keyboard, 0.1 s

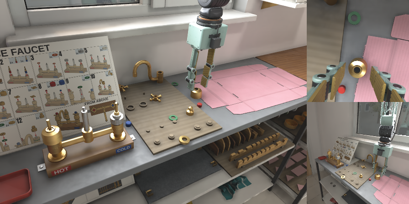R 209 455 829, 0 100 0, 88 0 48, 58. Camera 1303, 3 56 83, 100 -5 0

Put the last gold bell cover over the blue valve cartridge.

-
